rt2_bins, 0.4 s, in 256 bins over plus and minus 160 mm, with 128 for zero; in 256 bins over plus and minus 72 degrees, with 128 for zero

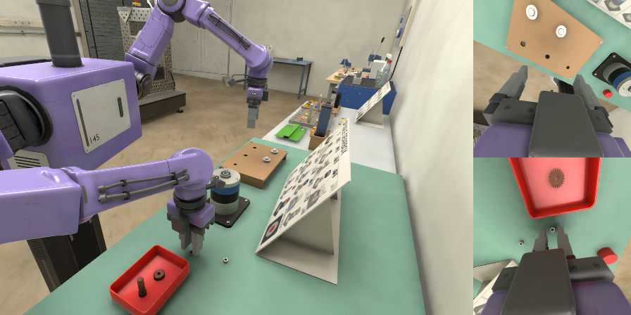R 416 -161 33, 0 0 -100, -95 31 0, 22. L 491 309 198, 0 0 -100, 0 -100 0, 94. Base. Camera 562 -557 488, -12 88 -46, 98 17 7

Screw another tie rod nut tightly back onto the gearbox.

0 128 127 117 128 128 127 195 128 128 128 128 128 128 0 128 128 128
